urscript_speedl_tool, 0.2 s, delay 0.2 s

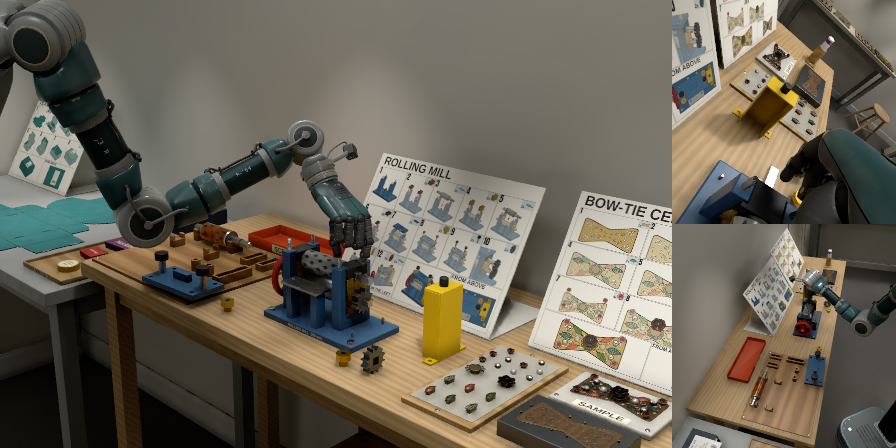R 27 503 1443, 0 100 -2, 69 -2 -72, 30, tips 15 14 124, 15 76 125, 6 43 73, -10 40 63, -22 40 57. Base. Camera 648, 0 29 96, 100 0 0

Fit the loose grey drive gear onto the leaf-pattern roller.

speedl(in_tool([-0.002, 0.000, -0.053, 0.00, 0.00, 0.00]), a=5)
rq_move(182)
set_thumb([0.000, 0.000, 0.000])
set_index([0.000, 0.000, 0.000])
set_middle([0.000, 0.000, 0.000])
set_ring([0.000, 0.000, 0.005])
set_little([0.000, 0.000, 0.000])
set_base([0.000, 0.000, 0.00])
